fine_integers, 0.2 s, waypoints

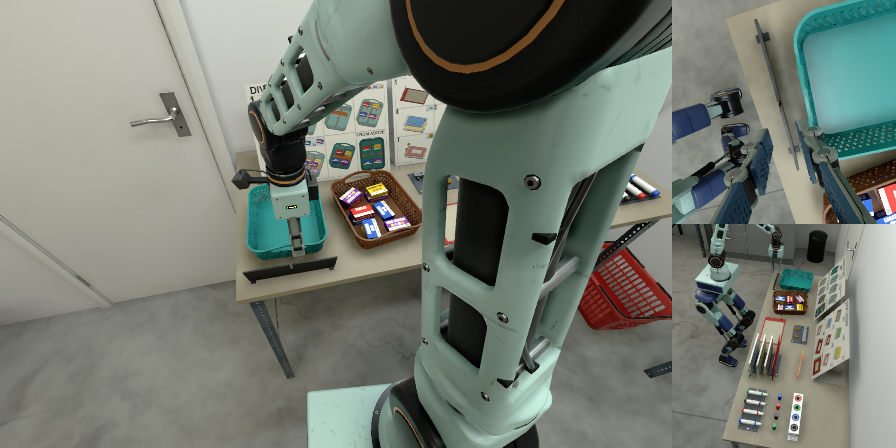R 386 180 124, 0 1 -100, 99 12 0, 30. Base. Camera -2 128 614, 66 -6 -75, -9 -100 0
38557,17976,12390,-20851,-23454,-144,2981,0,0,0

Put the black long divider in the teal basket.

38340,20102,10390,-20841,-23463,-142,1379,0,0,0
